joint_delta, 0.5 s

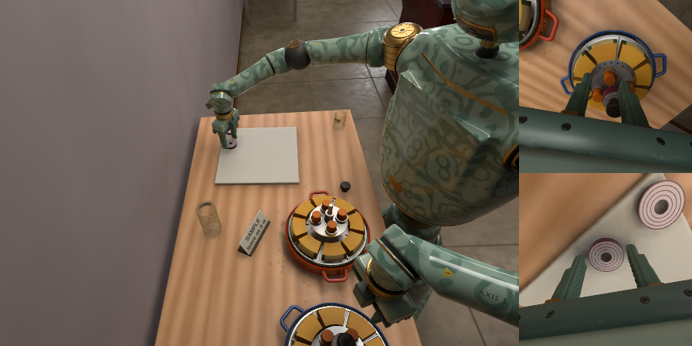R joints 77 46 -95 47 -111 82 24, 543 -473 38, 0 0 -100, -74 -68 0, 55. L joints 119 60 -117 114 128 -96 80, 421 301 226, 0 0 -100, -3 100 0, 36. Torso joints 398. Base. Camera 648 454 867, -15 -65 -75, -95 30 -7

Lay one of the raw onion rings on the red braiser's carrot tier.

R491495503491503490500492 B500500500
